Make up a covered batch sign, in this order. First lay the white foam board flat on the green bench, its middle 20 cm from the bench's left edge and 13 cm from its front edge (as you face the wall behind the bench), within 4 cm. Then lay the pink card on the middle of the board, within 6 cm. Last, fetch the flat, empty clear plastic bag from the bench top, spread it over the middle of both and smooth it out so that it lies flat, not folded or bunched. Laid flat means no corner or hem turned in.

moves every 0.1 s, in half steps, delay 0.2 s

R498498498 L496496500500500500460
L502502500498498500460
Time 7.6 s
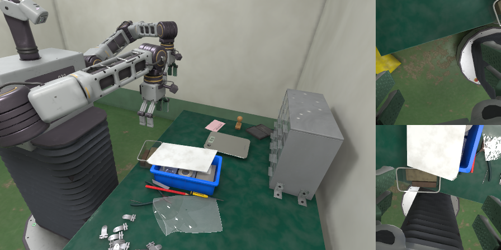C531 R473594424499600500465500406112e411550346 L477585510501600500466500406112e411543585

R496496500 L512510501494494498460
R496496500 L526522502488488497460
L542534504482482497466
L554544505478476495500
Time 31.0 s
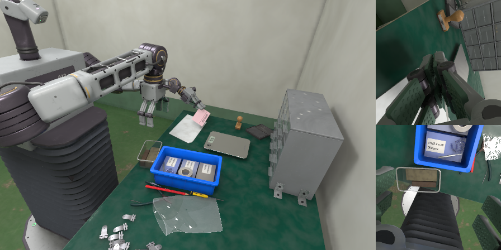C531 R473594424499600500465500406112e411550346 L524639540576542449534409476001e380626579

L444516467496500496500
L465528478
L485532489
L494536496e498506496
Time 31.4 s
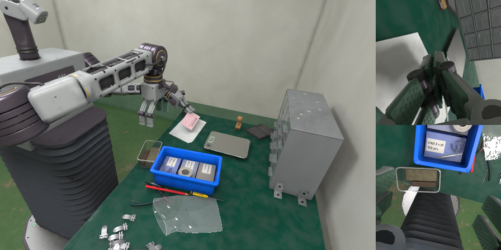C531 R473594424499600500465500406112e411550346 L509641531577538449531407479001e365630574

L498528498
L498516498500500500518
L496504500
L496498500500500500527
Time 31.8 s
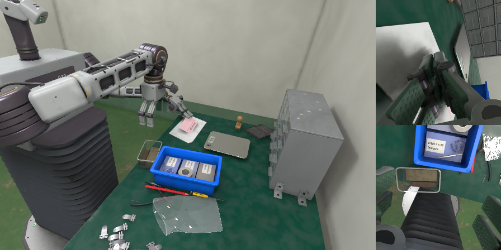C531 R473594424499600500465500406112e411550346 L507649530577537449531407479001e363631573

L500496498504502504500
L502494496509504513500
L504492496515506521500
L504492494519508525500
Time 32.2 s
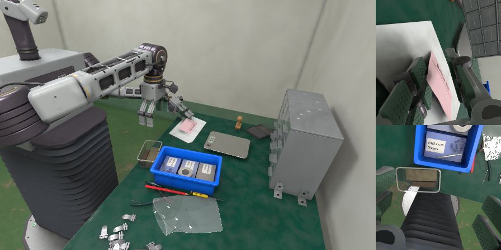C531 R473594424499600500465500406112e411550346 L507650530577539449532408478030e363631573

L504492494520508527500
L504492494522506527510
L504492494522506529500
L502492494522508529500e576436535
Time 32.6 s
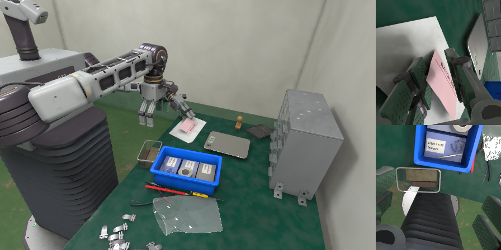C531 R473594424499600500465500406112e411550346 L509649529566557451545418465030e373622581

L502494496522508527500e576432531
L500494496522508527500
L496494498521506525500
L490492501519504521500
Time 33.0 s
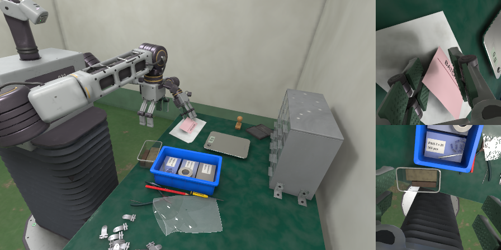C531 R473594424499600500465500406112e411550346 L510648528550577459559436451040e387610588

L477492511513502513500
L465488520506502506500
L463490522
L471490516
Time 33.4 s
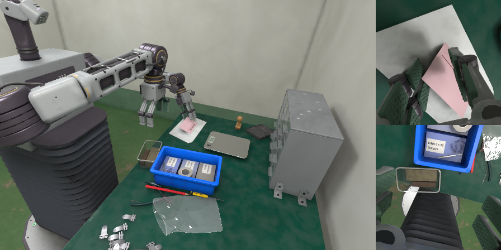C531 R474594424499600500465500406112e411550346 L508648529536588469565452442040e396601591

L483494509
hold
hold
hold
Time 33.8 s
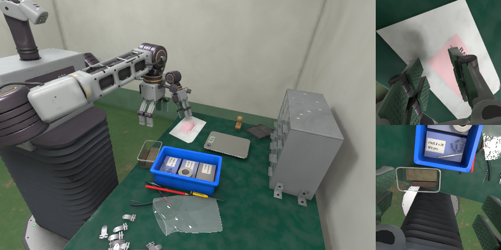C531 R473594424499600500465500406112e411550346 L502647533535588469566453441040e389606590

R497502490502504498460 L496482498
R495510476504510494460 L498466500500500500480
R495522456509520488460 L500444508502498502500
R494532440511528485460 L501430520506496506500e524474505
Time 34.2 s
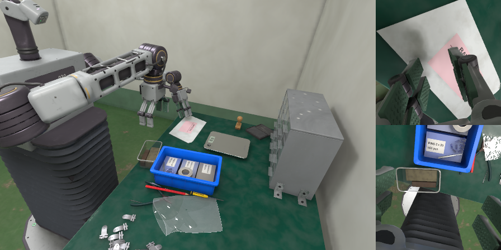C531 R473595423500600500464500407111e410551345 L502646533535588469566453441040e390606590

R494538430513530485460 L504430542509494513500e534462508
R496538430513532483478 L508442565515490519500e542454508
R496540430513532483500 L511454581519488523500e548448507
R496536430513532483500 L511456589521486525500
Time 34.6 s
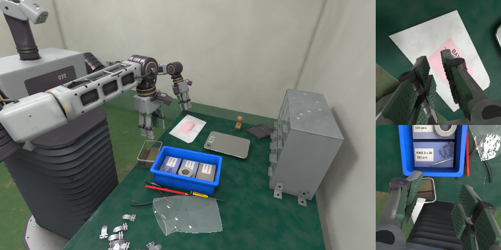C531 R473601412510599507449511415047e402555332 L503633537532591473569458441020e393602591

R494538428515532483500 L511458587521486525500
R494538428515534483500 L509462581519488525500
R494538428513532485500e435526454 L506470560515490519500
R494538428513532483500e430524458 L504480540509494513500
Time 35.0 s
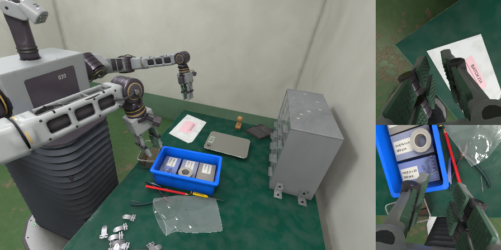C531 R472610397525596512432526431036e388562317 L506625555517598487580478444020e402592592

R494538428513532483500e430528462 L501488520506496506500
R494538428513532483500e430530466 L498494506
R496536428513532483500e434528472
R496538430513532483500e437524478
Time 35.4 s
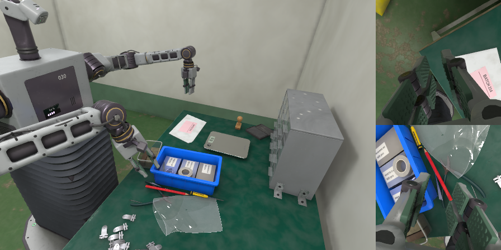C531 R472619382540591513422541452036e373568308 L507621564508600494584491447020e407586591

R496540430513532483500
R496540432513532485500
R501540442511526487500
R506546460507518490500
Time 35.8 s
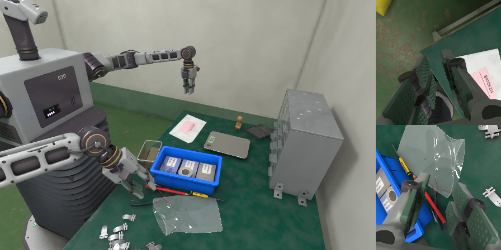C531 R471628367554584511420554476036e358573302 L507621564507600495585491448020e407586591

R515550479504510494500
R520548493
R516538501500502498500
R508524500
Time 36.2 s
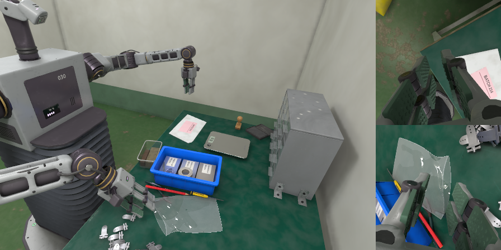C531 R473638358561579507421561490036e353578301 L507621564508600495585491448020e407586591

R502510500
hold
hold
hold
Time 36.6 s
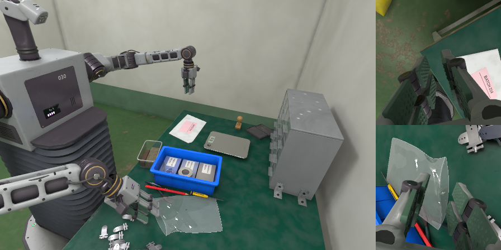C531 R476644358561579507422562491036e356581302 L507621564508600495585491447020e407586591

hold
hold
R496494498
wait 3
R502500506
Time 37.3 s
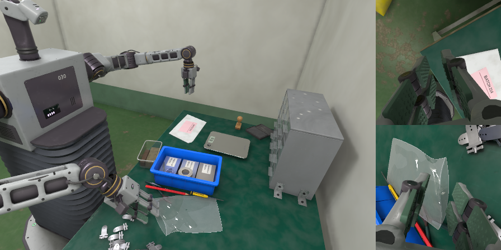C531 R475644358561579507422562491036e356581302 L507621564508600495585491448020e407586591

R505504510
R511508515e524500505
R513510515
R510508509
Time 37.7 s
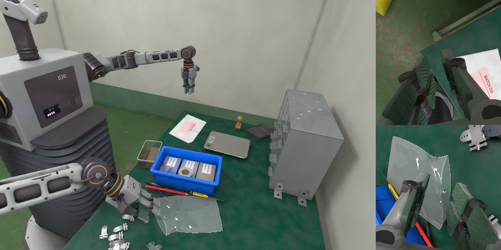C531 R477645359561579507422562491036e357581302 L507621564508600495585491448020e407586591

R504506502
R502502500502498500500
hold
R498498498500500500500
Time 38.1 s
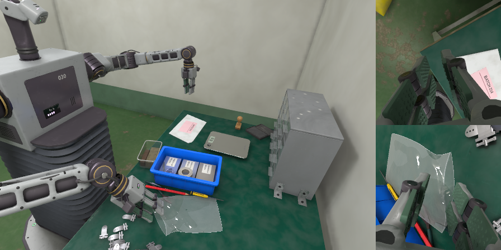C531 R479647361561579507422562491036e361581303 L507621564508600495585491447020e407586591

hold
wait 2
R500500500
R504504500
R506506500
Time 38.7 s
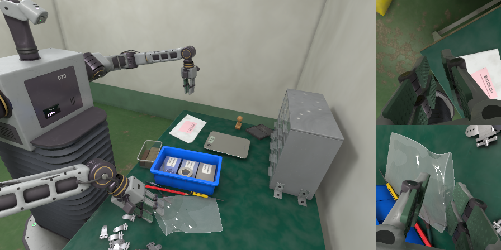C531 R479647361561579507422561491036e361582303 L507621564508600495585491448020e407586591

R506506500
R504506500
R504506500
R506508500
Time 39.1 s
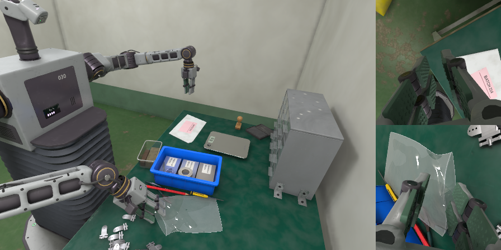C531 R480649361561579507422561491036e362582304 L507621564508600495585491448020e407586591

R506508500
R504506500
R504506498
R504506498
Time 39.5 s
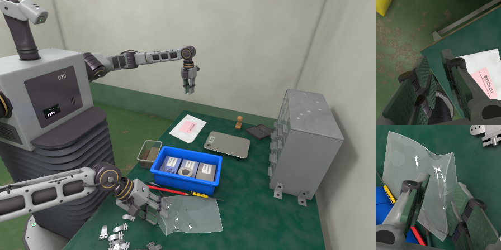C531 R482651362561579507421561491036e364583304 L507621564508600495585491448020e407586591

R506506500
R506506502
R504506500
R498498500
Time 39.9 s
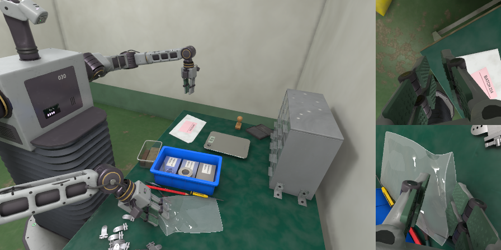C531 R483653361561579507421561491036e365584305 L507621564508600495585491448020e407586591

R496496498
hold
hold
hold
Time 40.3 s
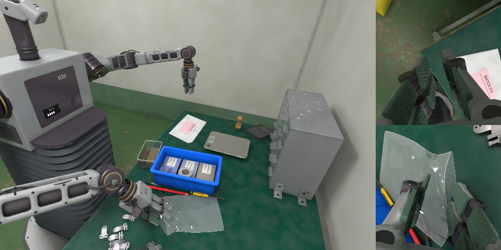C531 R484653362561579507421561491036e366584305 L507621564508600495585491448020e407586591

hold
R498498500
R502498502
R506496504
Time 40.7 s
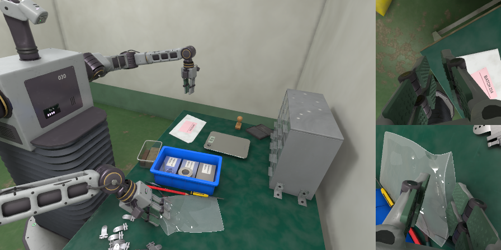C531 R484653362561579507422561491036e366584305 L507621564508600495585491448020e407586591

R510496505
R512496505500500498500
R508492506500500492500
R504490506501500486500
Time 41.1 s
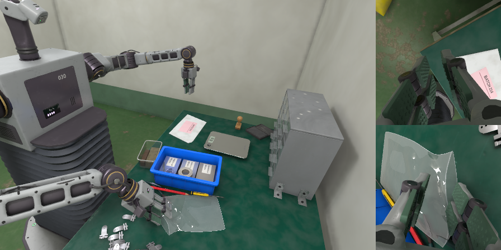C531 R486653362561579507422561491036e367585306 L507621564508600495585491448020e407586591

R498486502503500480500
R496484500504500474500
R494484498504500468500
R496488502504500466500
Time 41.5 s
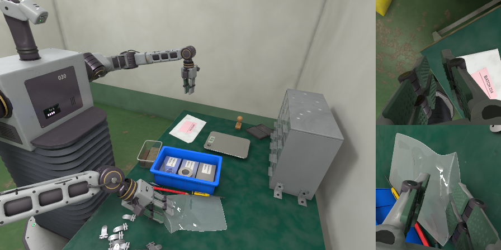C531 R487651363569572508429570492036e366586305 L507621564508600495585491448020e407586591

R496494502504500468500
R498494504504500472500
R500494502503500478500
R504496502503500486500e490530505
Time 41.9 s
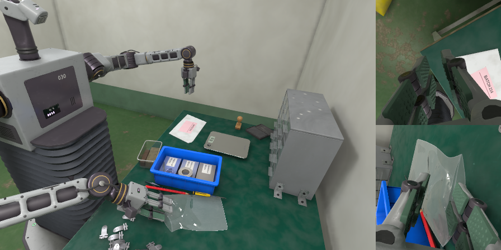C531 R486649364585552510448585494036e356594304 L507621564508600495585491448020e407586591

hold
hold
R498496500500500498500
hold
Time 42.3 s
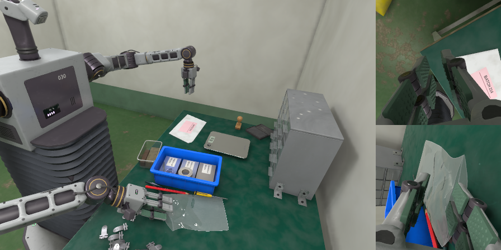C531 R487649364588547510453588495036e355598305 L507621564508600495585491448020e407586591

hold
hold
R492492498500500508500
R486488497497500516500
R484484493497502524500
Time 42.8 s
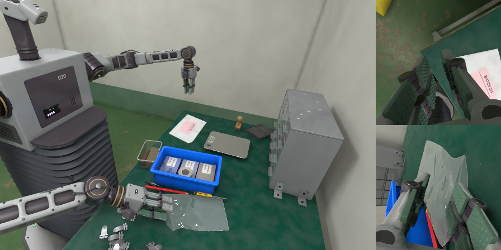C531 R487649365588547510454588495036e355598305 L507621564508600495585491448020e407586591

R484488491496502532500
R489490487496500536500
R493496486496498538500
R497498486496498534500
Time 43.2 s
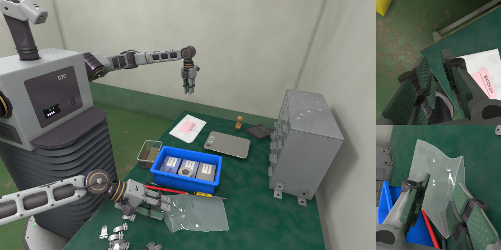C531 R485647363579560508440580494036e357591304 L507621564508600495585491448020e407586591

R497498490496500526500
R496498494497500514500
R498496498500500506500
hold
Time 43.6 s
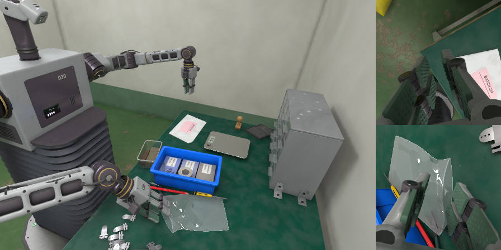C531 R484647361562578507422562491036e364585305 L507621564508600495585491448020e407586591

R498496498
R498498498
R502502498
R508506498500500498500
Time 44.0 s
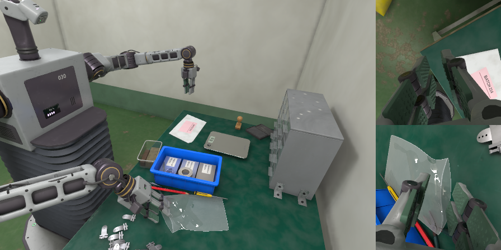C531 R484647361561579507421561491036e364585305 L507621564508600495585491448020e407586591

R512508501
R514508501
R508504500
hold
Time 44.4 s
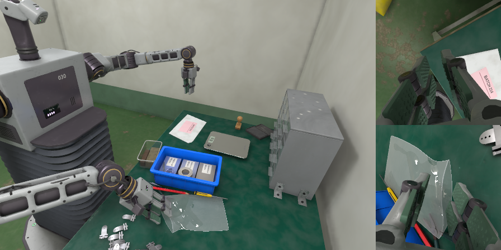C531 R486648361561579507422562491036e365586305 L507621564508600495585491448020e407586591

hold
R498498498
hold
hold
R502502500
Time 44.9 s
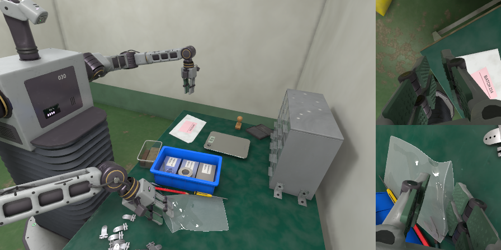C531 R487649361561579507422562491036e366586306 L507621564508600495585491448020e407586591

R504504500
R506506500
R506506500e514498505
R506506500
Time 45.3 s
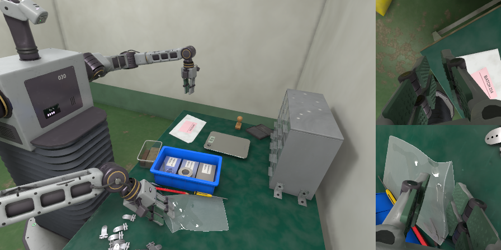C531 R488650361561579507422562491036e367587306 L507621564508600495585491448020e407586591

R504506500
R504506500
R504506498
R506506498
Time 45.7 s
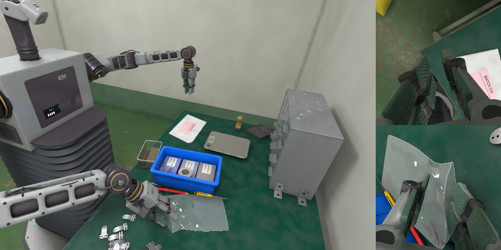C531 R489652361561579507422562491036e369587307 L507621564508600495585491448020e407586591

R504506500
R496498500
hold
hold
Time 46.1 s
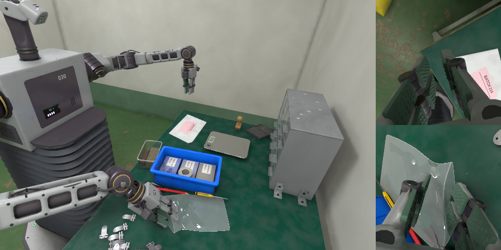C531 R491653361561579507422562491036e370588307 L507621564508600495585491448020e407586591

hold
hold
hold
hold
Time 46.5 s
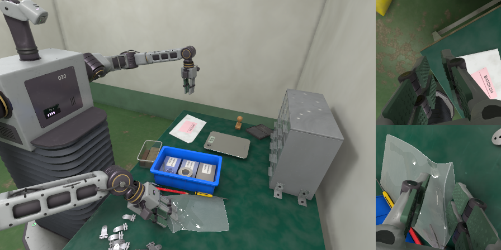C531 R490653361562579507422562491036e370587307 L507621564508600495585491448020e407586591

hold
R502498502
R506496504
R510496507
R512496507
R510492505500500494500
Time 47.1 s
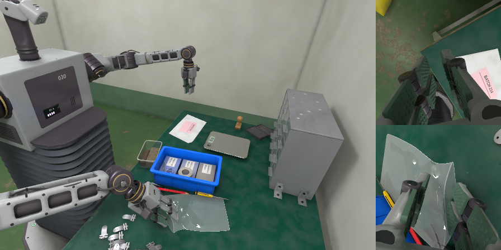C531 R491653361561579507422562491036e370588307 L507621564508600495585491448020e407586591

R504488502501500488500
R498486502503500480500
R496484500504500472500
R494486500504500468500
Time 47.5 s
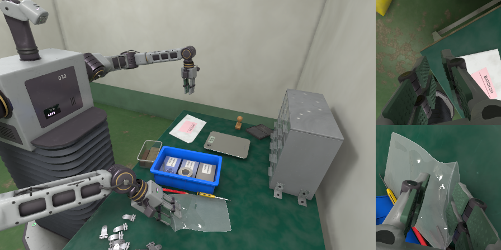C531 R493652363564576507424565491036e371588308 L507621564508600495585491448020e407586591

R496488502504500466500
R498492502504500468500
R498494502504500472500
R500494504503500478500
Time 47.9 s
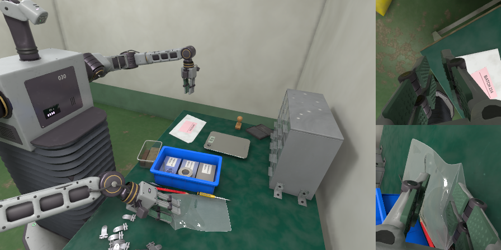C531 R493650363579561509440579493036e364593306 L507621564508600495585491448020e407586591

R502496504503500486500
R502496502
hold
hold
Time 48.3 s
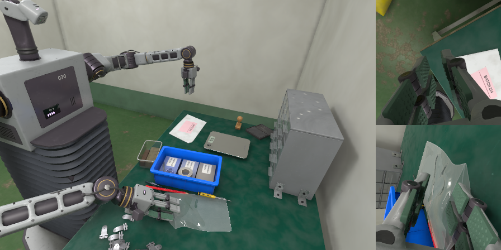C531 R493649364587548510452588494036e359600306 L507621564508600495585491448020e407586591

hold
R502498502500500498500
R508496504500500498482e510516509
R508498504
R506502504500500498464
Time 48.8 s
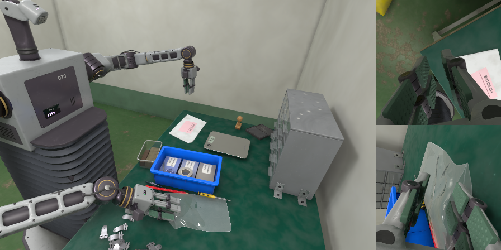C531 R494649364588547510453588495036e360600307 L507621564508600495585491448020e407586591

R500506502
R496506500
R492506500
R492502500
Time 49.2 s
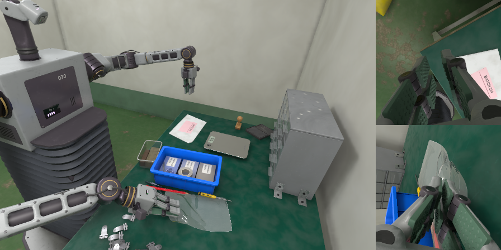C531 R495650365588546510454589494002e360603308 L507621564508600495585491448020e407586591

R490496499502500502500
R488488497
R478468495500500504500
R466450494498500508500
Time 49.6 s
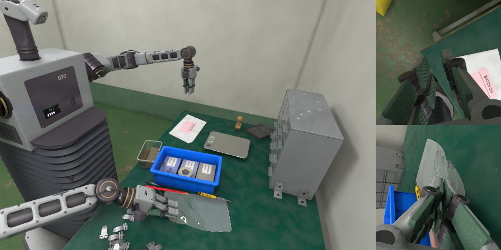C531 R494651365588547510454589495002e360603308 L507621564508600495585491448020e407586591

R464444496497500510500
R468452498500500508500
R482472497
R494490498500500502500
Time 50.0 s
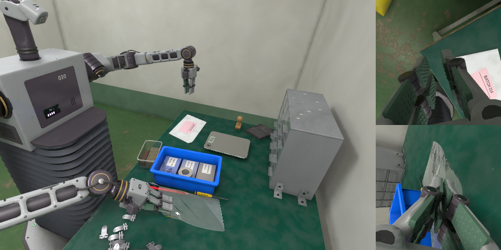C531 R489643365586551510450586494002e356597305 L507621564508600495585491448020e407586591

hold
hold
hold
R494480502500498500500
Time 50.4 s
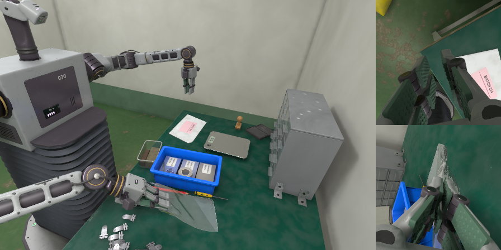C531 R487640364585553510448585494002e355595304 L507621564508600495585491448020e407586591

R488462503500496502500e500472494
R480434505498494506500
R474414506497492510500
R469398510497490510500
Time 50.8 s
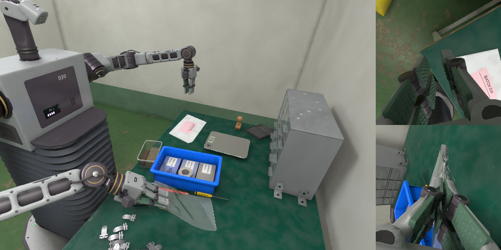C531 R486636365584553511448585494002e354592303 L507621564508600495585491448020e407586591

R471394514497490510500
R477394519497488510500
R482396527500488508500e516460501
R494400542500486504500e534464506
